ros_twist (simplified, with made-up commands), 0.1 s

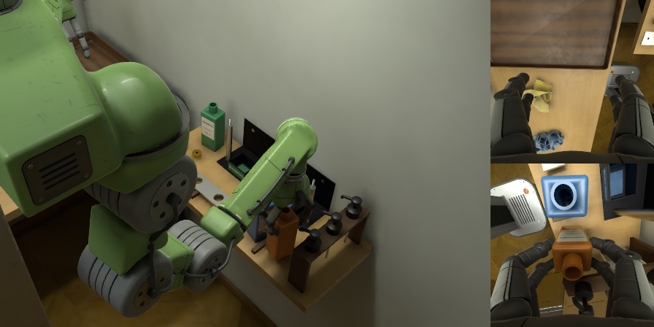R 469 -146 135, 0 0 -100, 97 -23 0, 50, tips 18 -33 146, 18 33 146, -18 33 146, -18 -33 146. L 381 613 262, 0 0 -100, 0 -100 0, 126, tips 18 74 147, 18 -74 147, -18 -74 147, -18 74 147. Base. Camera -161 -617 1089, 51 49 -71, 73 -69 5

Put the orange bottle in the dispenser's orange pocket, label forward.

right_twist: {linear: {x: -0.002, y: -0.002, z: 0.232}, angular: {x: 0.00, y: 0.00, z: 0.00}}
right_gripper: {position: 0.035}
right_thumb: {thumb_x: 0.000, thumb_y: 0.000, thumb_z: 0.000}
right_index: {index_x: 0.000, index_y: 0.000, index_z: 0.000}
right_middle: {middle_x: 0.000, middle_y: 0.000, middle_z: 0.000}
right_ring: {ring_x: 0.000, ring_y: 0.000, ring_z: 0.000}
left_twist: {linear: {x: 0.000, y: 0.000, z: 0.000}, angular: {x: 0.00, y: 0.00, z: 0.00}}
left_gripper: {position: 0.126}
left_thumb: {thumb_x: 0.000, thumb_y: 0.000, thumb_z: 0.000}
left_index: {index_x: 0.000, index_y: 0.000, index_z: 0.000}
left_middle: {middle_x: 0.000, middle_y: 0.000, middle_z: 0.000}
left_ring: {ring_x: 0.000, ring_y: 0.000, ring_z: 0.000}
cmd_vel: {linear: {x: 0.000, y: 0.000}, angular: {z: 0.00}}
